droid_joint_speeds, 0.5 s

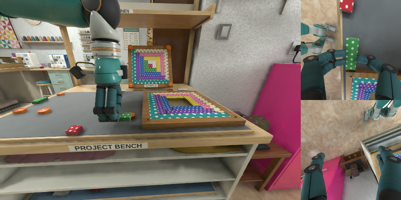R joints 97 126 -43 118 126 -109 -61, 294 -418 335, 0 0 -100, 0 100 0, 126, tips 0 -75 146, 12 74 147, -12 74 147. L joints 93 74 -74 128 -92 81 96, 385 192 51, -4 -1 -100, 94 35 -4, 21, tips 0 21 129, 12 -18 130, -12 -18 130. Torso joints 409. Base. Head 18 22. Camera 187 28 195, 88 28 -37, 30 -95 0

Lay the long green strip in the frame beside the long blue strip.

[0.00, 0.00, 0.01, 0.00, 0.00, -0.01, 0.00, 0.00, 0.000, 0.000, 0.000, 0.000, 0.000, 0.000, 0.000, 0.000, 0.000, 0.28, -0.56, -0.08, -0.71, -0.02, 0.18, -1.49, 0.95, 0.000, -0.005, -0.002, 0.000, 0.003, 0.000, 0.000, 0.002, -0.001, -0.001, 0.000, 0.000, 0.000, 0.00, 0.00]
